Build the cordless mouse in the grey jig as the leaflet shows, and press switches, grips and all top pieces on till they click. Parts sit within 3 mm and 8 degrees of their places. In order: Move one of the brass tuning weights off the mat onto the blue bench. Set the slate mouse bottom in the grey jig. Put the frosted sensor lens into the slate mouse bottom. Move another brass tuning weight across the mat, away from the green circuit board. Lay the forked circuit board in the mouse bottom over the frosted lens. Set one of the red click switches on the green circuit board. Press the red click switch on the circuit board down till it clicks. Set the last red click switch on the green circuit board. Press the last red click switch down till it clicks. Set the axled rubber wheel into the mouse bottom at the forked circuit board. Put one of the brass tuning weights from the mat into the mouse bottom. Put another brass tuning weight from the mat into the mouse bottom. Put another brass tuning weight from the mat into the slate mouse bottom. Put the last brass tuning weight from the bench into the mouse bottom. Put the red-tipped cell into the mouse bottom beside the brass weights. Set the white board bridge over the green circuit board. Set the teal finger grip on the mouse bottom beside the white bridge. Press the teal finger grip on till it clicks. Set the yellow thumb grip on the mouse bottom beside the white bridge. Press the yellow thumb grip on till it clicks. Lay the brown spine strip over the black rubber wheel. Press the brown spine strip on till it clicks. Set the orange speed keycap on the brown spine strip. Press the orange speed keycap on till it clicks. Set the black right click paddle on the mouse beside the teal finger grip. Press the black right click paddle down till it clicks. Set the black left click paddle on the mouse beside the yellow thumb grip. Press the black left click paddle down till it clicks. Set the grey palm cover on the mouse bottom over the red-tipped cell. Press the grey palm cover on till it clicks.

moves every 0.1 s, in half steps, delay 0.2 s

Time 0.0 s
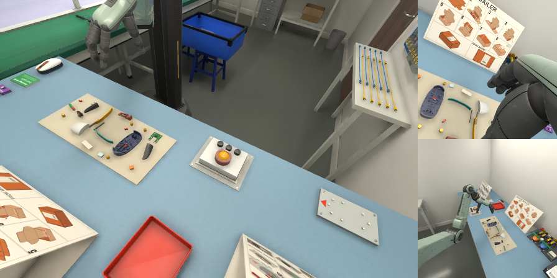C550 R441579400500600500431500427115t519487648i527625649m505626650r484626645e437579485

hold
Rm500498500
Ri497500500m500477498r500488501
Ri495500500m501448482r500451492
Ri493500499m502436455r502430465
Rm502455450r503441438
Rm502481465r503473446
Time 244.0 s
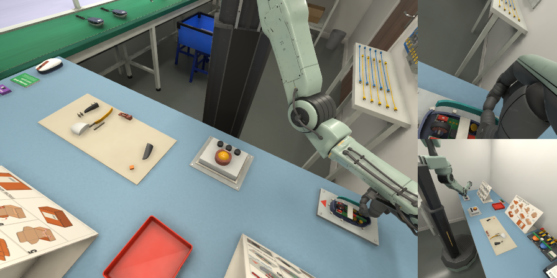C550 R643640312499600505566496575000t522547629i525563631m508553578r486551569e583583356

R500502500
R498510501
R497516499
R497516499
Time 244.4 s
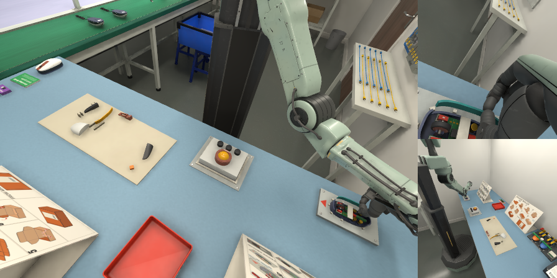C550 R643641312500600505566496575000t522547629i525563631m508553578r486551569e583584356

R502512499
R500510500
R499506498
R499504498
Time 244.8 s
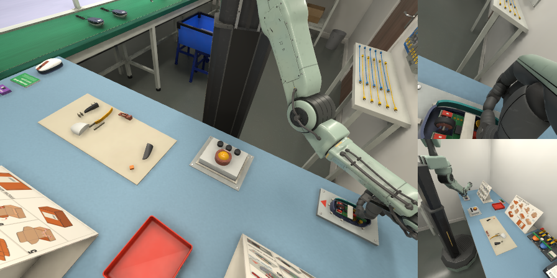C550 R643644312500600505566496575000t522547629i525563631m508553578r486551569e583583356

R499502498
hold
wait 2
Rt501502499i500498499
Rt500499500i500499500
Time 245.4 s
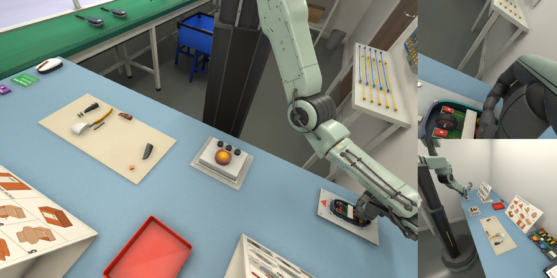C550 R642645311500600505566496575000t522546629i525564631m508553578r486551569e583583356

Ri500501500
Rt500499500
Rt500499500i500502500
Rt500498500i500502500
Rt500495500i499506500m500500501r500500501
Rt500494500i499507500m500499506r500499505
Rt500497500m500499508r500499506
Rm500500507r500499507
Rm500500505r501499506
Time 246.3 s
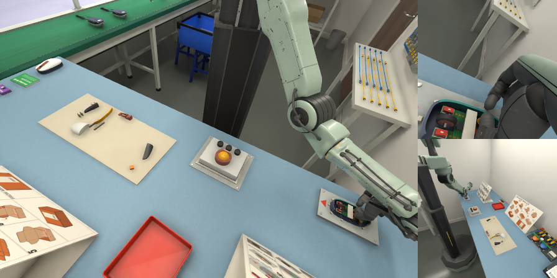C550 R642645311500600505566496575001t522541629i525570631m508553580r486550571e583583356

hold
R500498500m500500502
R500494500r500500501
R500490500m500500501
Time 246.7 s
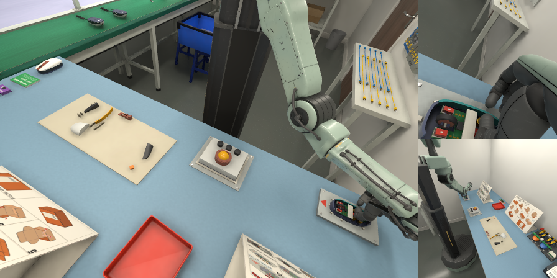C550 R642645311500600505566496575003t522540629i524572631m508552588r487549579e583583356

R498490501
R498492501498496501500t500504500i500496499
R500494500496492500500t500505500i500494500
R502494499494488500500
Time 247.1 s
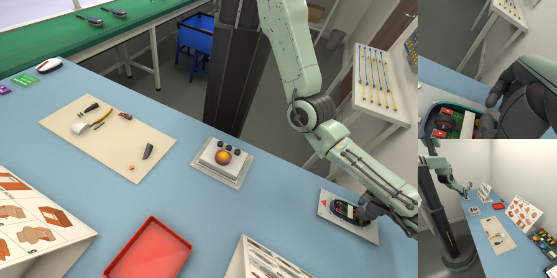C550 R642643311500600505566496575003t522540629i524572631m508552589r487549580e583583356

R502494499494486500500t500504500i500495500
R502496499496490500500t500503500i501495499
R500498500t500504500
Rt500501500i500499500
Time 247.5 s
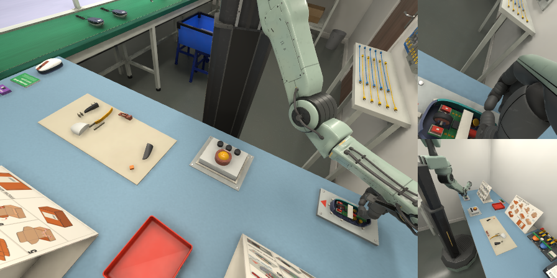C550 R643642311500600501560500580000t522545629i525566631m508552589r487549580e584583356

Rt500502499i500497499m500500499r500500499
Rm500500497r500500497
R500504500m500500496r500500496
R500510500m500500496r500500496
R501516502500502500500m500500497r500501497
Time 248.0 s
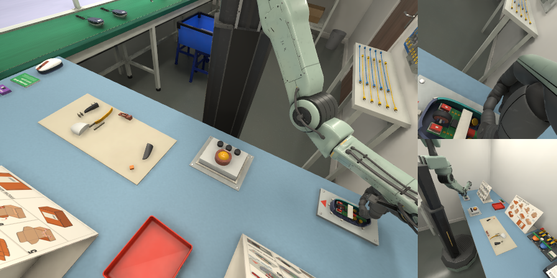C550 R643642311500600500559500581000t522548629i525563631m508552587r487549578e584583356

R501516502t501502499m500500497
R500516500r500501499
R498520501t501504498i501496498m500501498r500500498
R498524501m500501497r500501497
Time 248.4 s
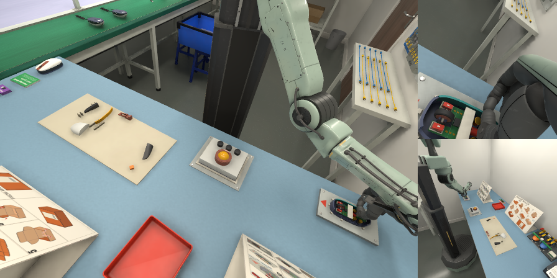C550 R643645311500600500559500581000t522548628i525563631m508552583r487550574e584583356

R497526499r500501497
R497526499m500500497
R498524501r500500498
R498518501t501501502
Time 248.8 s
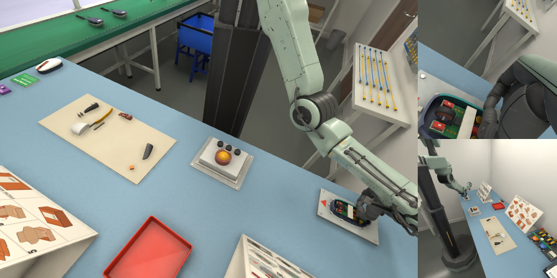C550 R643646311500600500559500581000t522550625i525563630m508553580r487551571e585582356

R498508501
R498496501
R498488501
R498484501
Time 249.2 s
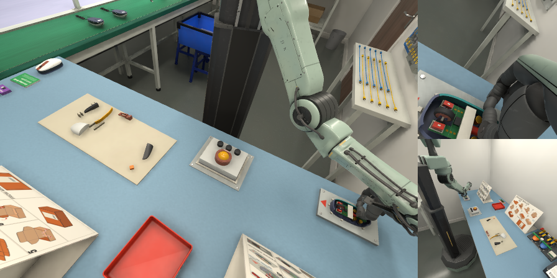C550 R643645311500600500559500581000t522550626i525563631m508553578r487550569e585582356

R498482501500498500500
R498488501
hold
hold
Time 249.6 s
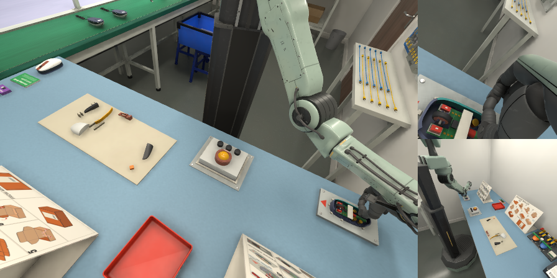C550 R643642311500600500559500581000t522549628i525562631m508553578r487550569e584583356

R494476500500504500500
R486454501500512500500t501500500i500500499m500500502r500500502
R468456502498524501500t500495501i499506500m500500507r500499506
R454466503499536503500t500492501i498510500m500500507r500500508
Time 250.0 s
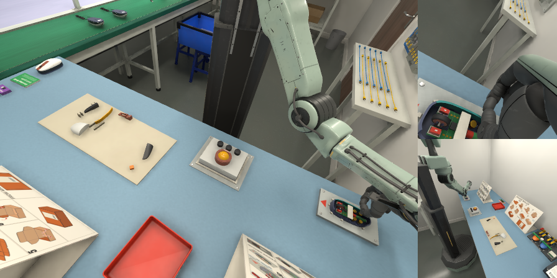C550 R642638311500600500561500580000t522548628i525562631m508553578r487550569e584583357

R446472504501540502500t500492501m500500504r500499507
R438476505499546503500m500500503r500499505
R430480508500552504500t500498500m500500503
R425480510500556504500
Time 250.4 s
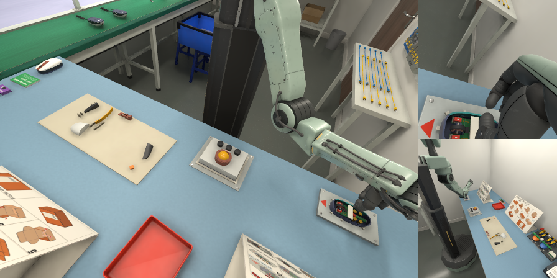C550 R632631311499600499580502561003t522541629i524572631m508553585r487549578e575592363

R416482509500560504500m500500502
R410486511500564504500m500500502
R411488513498564505500
R409488514498564507500
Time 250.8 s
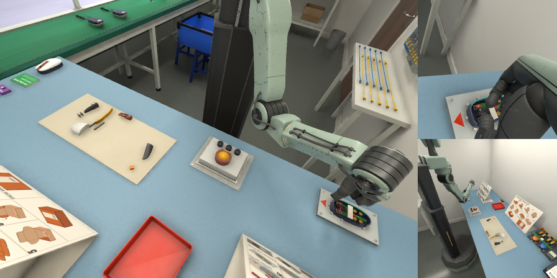C550 R614626313495600499598505520004t522539629i524573631m508553588r487549580e563603374

R408488517500564506500
R408490517498562507500
R408492517498562507500
R407494519498562507500
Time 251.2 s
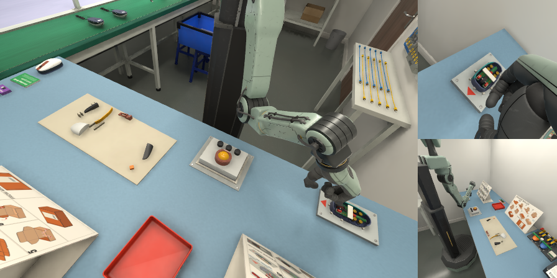C550 R596624316492600501597508478004t522539629i524573631m508553589r487549580e553611387

R405494522501560508500
R406494524501560508500
R406496524499560509500
R404498524499560509500
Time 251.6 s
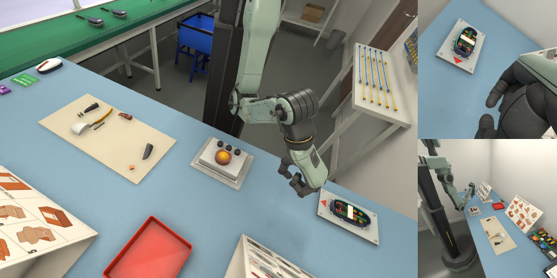C550 R573622321489599505572511432004t522539629i524573631m508553589r487549580e547615400

R403498527501560508500
R402496529501558508500
R403496531501558508500
R403498531503558507500
